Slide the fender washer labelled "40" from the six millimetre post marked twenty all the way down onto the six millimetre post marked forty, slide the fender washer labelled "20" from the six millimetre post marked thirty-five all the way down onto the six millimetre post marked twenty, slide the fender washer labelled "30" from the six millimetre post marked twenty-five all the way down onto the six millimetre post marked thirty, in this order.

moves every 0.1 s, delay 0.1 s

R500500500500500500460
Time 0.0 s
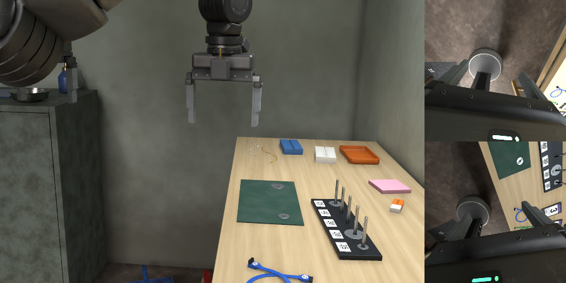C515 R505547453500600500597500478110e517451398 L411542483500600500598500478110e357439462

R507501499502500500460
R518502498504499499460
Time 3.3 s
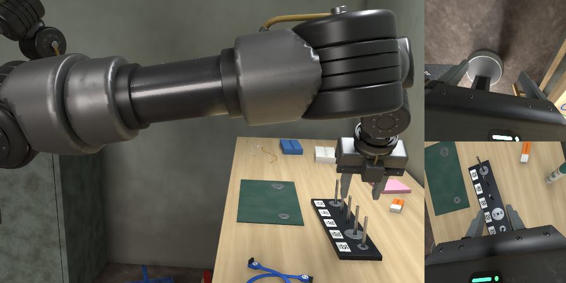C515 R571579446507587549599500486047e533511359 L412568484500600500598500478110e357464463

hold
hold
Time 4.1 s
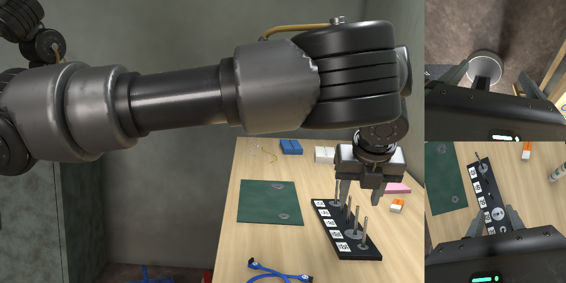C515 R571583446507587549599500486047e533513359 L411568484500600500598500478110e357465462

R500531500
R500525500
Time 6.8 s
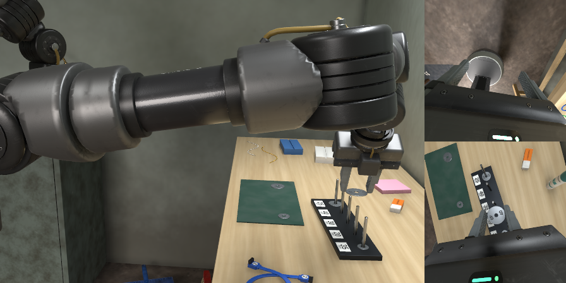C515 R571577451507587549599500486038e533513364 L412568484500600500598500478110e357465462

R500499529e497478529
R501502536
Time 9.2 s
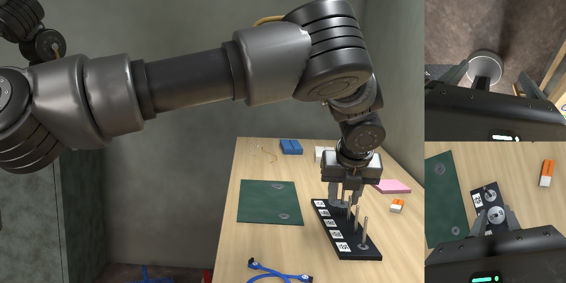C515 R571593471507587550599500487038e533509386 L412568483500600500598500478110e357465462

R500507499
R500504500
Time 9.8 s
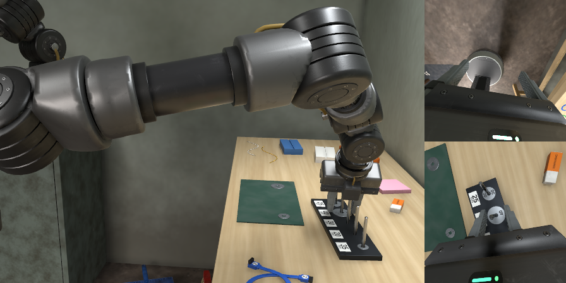C515 R571597471507586550599500487040e534511387 L412568483500600500598500478110e357465462

hold
hold
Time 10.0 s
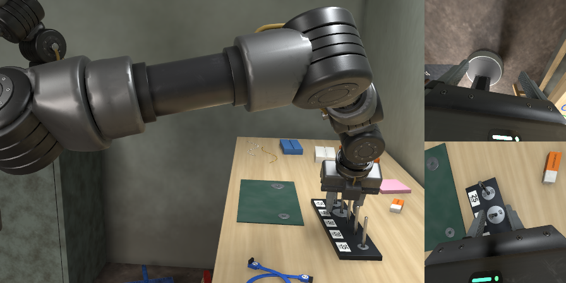C515 R571597471507587550599500487045e534511387 L412568483500600500598500478110e357465462

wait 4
R499500501
hold
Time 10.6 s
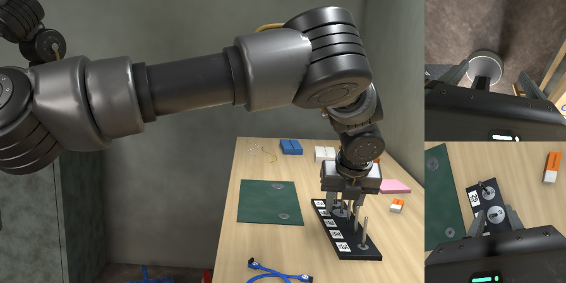C515 R571597471507587550599500487045e534511387 L412568483500600500598500478110e357465462

hold
hold
R500493500
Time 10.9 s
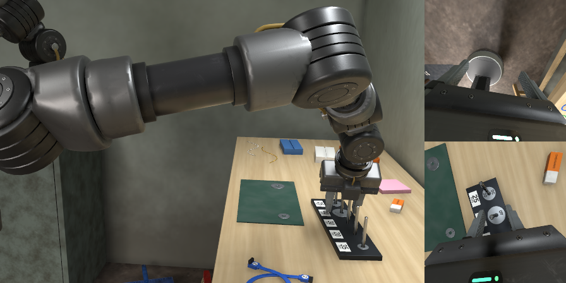C515 R571597471507587550599500487045e534511387 L412568483500600500598500478110e357465462

R500486500
R499476500
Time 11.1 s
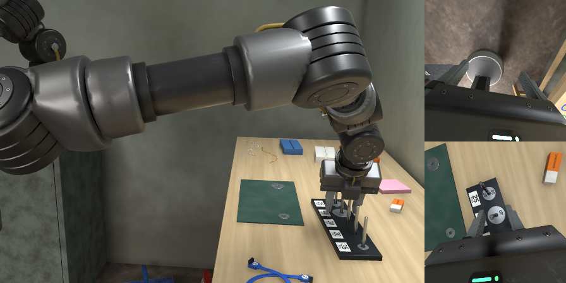C515 R571596471507587550599500487045e534511387 L412568483500600500598500478110e357465462

R499469500
R499466500
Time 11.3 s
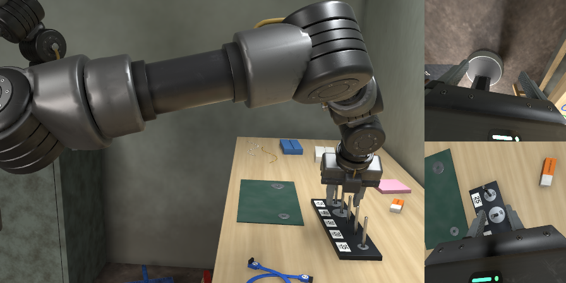C515 R571592471507587550599500487045e533509386 L412568483500600500598500478110e357465462

R500468498500500500482
R500475486
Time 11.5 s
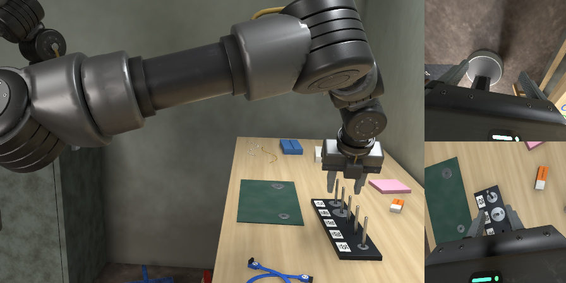C515 R571584471507586550599500487045e533506385 L411568483500600500598500478110e357465462

R499484473
R499493469
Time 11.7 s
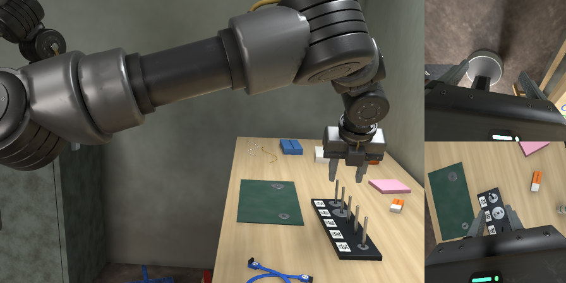C515 R571578469507586550599500487036e532504381 L411568484500600500598500478110e357465462

R499497470
R499499471499500500500
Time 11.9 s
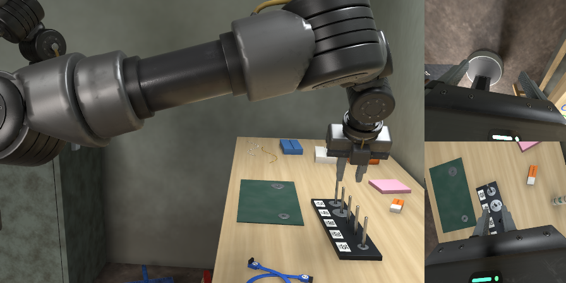C515 R571576462507586550599500486027e533506374 L412568483500600500598500478110e357465462

R498500473
R497501473e499513475
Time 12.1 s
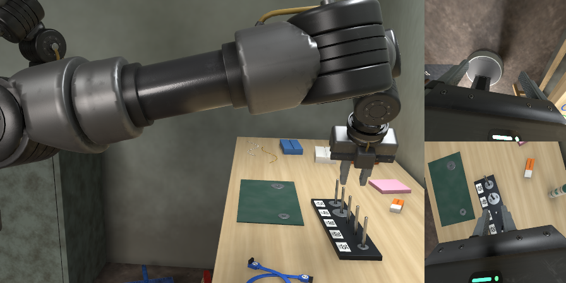C515 R571576455507586550599500486027e533509368 L412568483500600500598500478110e357465462

R498503473e495498475
R499503472
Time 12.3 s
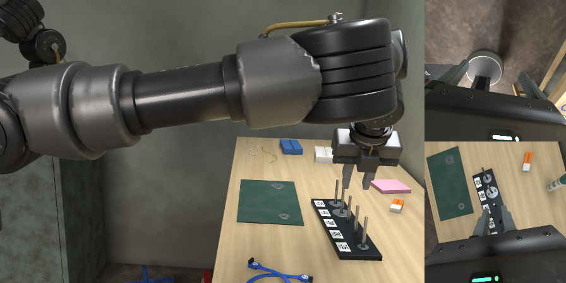C515 R570576450507586550599500486027e533513362 L412568483500600500598500478110e356465462

R498503472
R498507473
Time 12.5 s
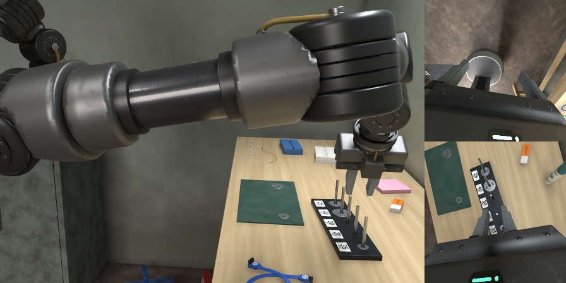C515 R570577444507586550599500486027e532510357 L412568483500600500598500478110e357465462

R499511474
R500508483
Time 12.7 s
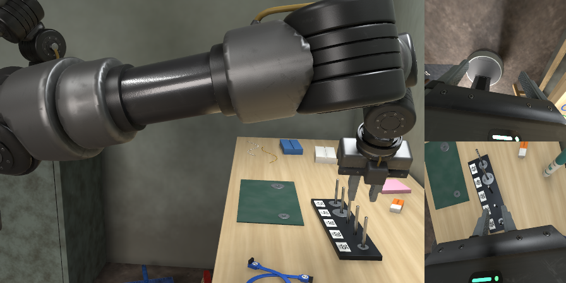C515 R570578438507587550599500486027e530508353 L411568483500600500598500478110e357465462

R500503494
hold
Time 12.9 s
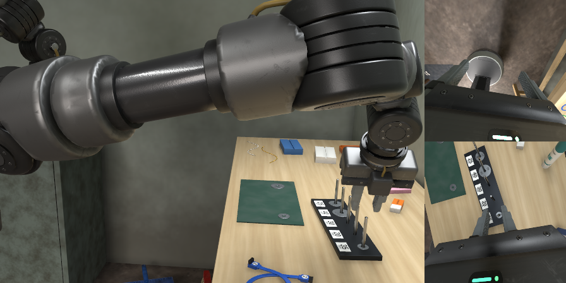C515 R570580434507586550599500486027e529506350 L412568483500600500598500478110e357465462

R499500501
hold
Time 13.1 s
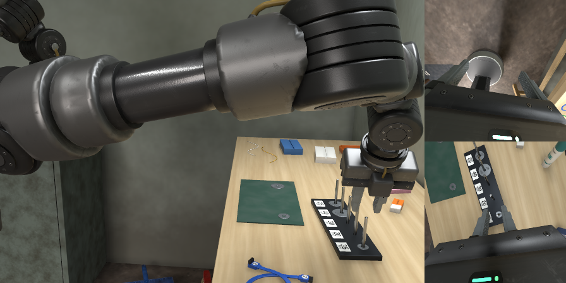C515 R570580434507587550599500486027e529506350 L412568483500600500598500478110e357465462

R500504498
R500510497
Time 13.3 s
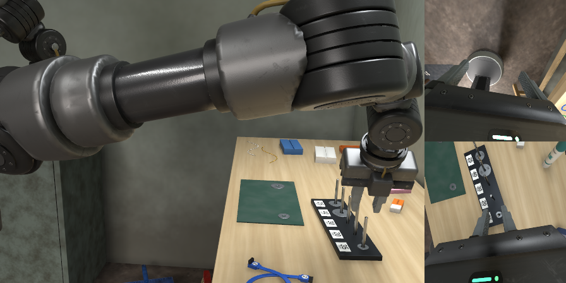C515 R570580434507587550599500486027e529506350 L412568483500600500598500478110e357465462

R500517498
R500522499
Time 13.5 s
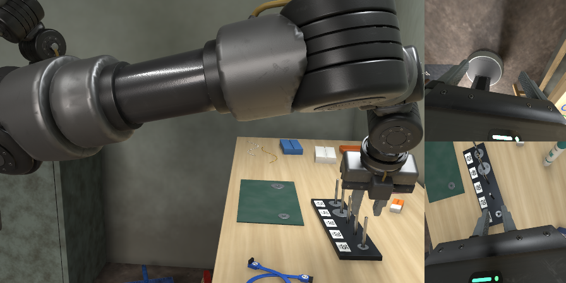C515 R570582433507587549599500486027e529507349 L412568483500600500598500478110e357465462

R500525499
R500524499
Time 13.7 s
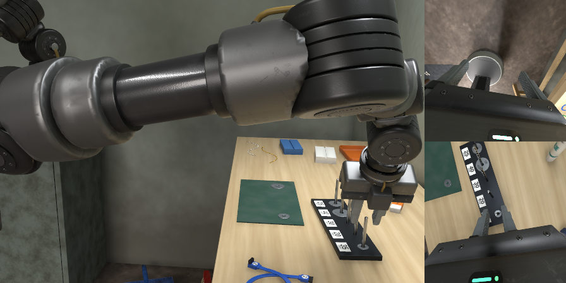C515 R570587433507587549599500486027e529509350 L411568483500600500598500478110e357465462

R500519500
R500514500
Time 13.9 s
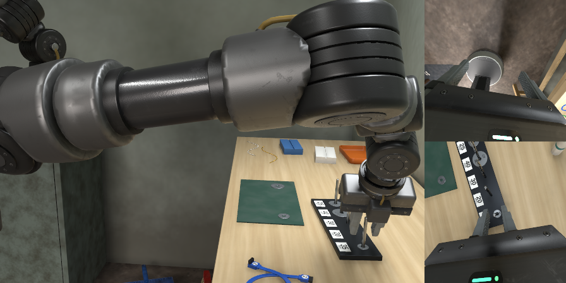C515 R570592433507587549599500486027e530511350 L412568483500600500598500478110e357465462

R500508500
R500505500
